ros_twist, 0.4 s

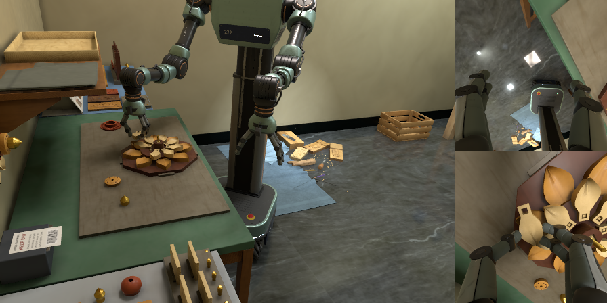R 567 -297 91, 0 -1 -100, -13 99 -1, 29, tips 0 -24 145, 12 25 147, -12 20 145. L 656 237 160, 0 0 -100, 0 -100 0, 126, tips 0 75 145, 12 -74 147, -12 -74 147. Base. Camera 1687 456 720, -84 -27 -47, -33 94 5

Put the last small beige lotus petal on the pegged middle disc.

right_twist: {linear: {x: 0.138, y: 0.139, z: 0.008}, angular: {x: 0.01, y: 0.00, z: -1.67}}
right_gripper: {position: 0.014}
right_thumb: {thumb_x: 0.000, thumb_y: 0.000, thumb_z: 0.000}
right_index: {index_x: 0.000, index_y: 0.000, index_z: 0.000}
right_middle: {middle_x: 0.000, middle_y: 0.000, middle_z: 0.000}
left_twist: {linear: {x: 0.000, y: 0.001, z: 0.000}, angular: {x: 0.00, y: 0.00, z: 0.00}}
left_gripper: {position: 0.126}
left_thumb: {thumb_x: 0.000, thumb_y: 0.000, thumb_z: 0.000}
left_index: {index_x: 0.000, index_y: 0.000, index_z: 0.000}
left_middle: {middle_x: 0.000, middle_y: 0.000, middle_z: 0.000}
cmd_vel: {linear: {x: 0.000, y: 0.000}, angular: {z: 0.000}}
